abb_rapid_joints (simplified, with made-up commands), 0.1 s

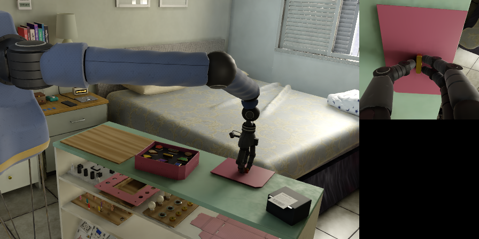R joints 93 55 -119 68 -67 11 106, 821 -665 36, -1 0 -100, 100 -2 -1, 14, tips 0 -20 177, 15 16 178, -15 17 178. Torso joints 774. Base. Camera -597 -1172 798, 80 49 -35, 53 -84 5
MoveAbsJ [93.1,54.9,-118.6,67.9,-66.6,11.1,106.0], v10, fine, tool0;
g_MoveTo 14.3;
Set_thumb [0.0,-20.2,176.9];
Set_index [15.2,16.3,178.2];
Set_middle [-15.2,16.9,178.2];
Set_torso [773.8];
Set_base [0.0,0.0,0.0];

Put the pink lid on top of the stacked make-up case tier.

g_MoveTo 0.0;
Set_thumb [0.0,-16.2,176.9];
Set_index [15.2,12.7,178.1];
Set_middle [-15.2,11.2,178.2];
Set_base [0.0,0.2,0.0];
